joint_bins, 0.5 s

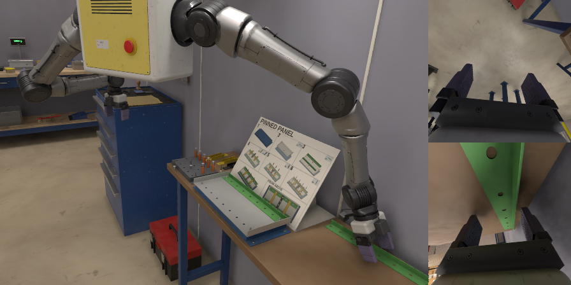R joints 20 69 -93 58 52 -29 -31, 164 -751 26, -12 -47 -87, 90 -41 10, 76. L joints -27 45 7 126 43 -94 20, 264 411 211, 0 0 -100, 0 -100 0, 94. Torso joints 632. Base. Camera -724 -710 625, 81 48 -35, 52 -85 3

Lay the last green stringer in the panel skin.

128 128 128 128 128 128 128 46 128 128 128 128 128 128 128 255 128 128 128 128
